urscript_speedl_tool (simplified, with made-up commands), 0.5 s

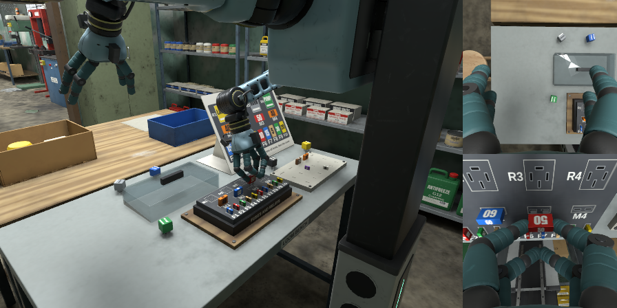R 70 391 781, 31 93 -22, 65 -4 76, 22, tips 19 -18 130, 19 20 131, -19 5 126, -19 -5 126. L -285 124 665, -34 89 30, 67 0 74, 112, tips 19 66 131, 19 -66 131, -19 -66 131, -19 66 131. Base. Camera 491, 0 38 92, 100 0 0

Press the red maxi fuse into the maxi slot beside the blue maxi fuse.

right: speedl(in_tool([-0.002, 0.000, 0.015, 0.00, 0.00, 0.00]), a=5)
right: rq_move(240)
right: set_thumb([0.000, 0.000, 0.000])
right: set_index([0.000, 0.000, 0.000])
right: set_middle([0.000, 0.000, 0.000])
right: set_ring([0.000, 0.000, 0.000])
left: speedl(in_tool([0.000, 0.000, 0.000, 0.00, 0.00, 0.00]), a=5)
left: rq_move(0)
left: set_thumb([0.000, 0.000, 0.000])
left: set_index([0.000, 0.000, 0.000])
left: set_middle([0.000, 0.000, 0.000])
left: set_ring([0.000, 0.000, 0.000])
set_base([0.000, 0.000, 0.000])
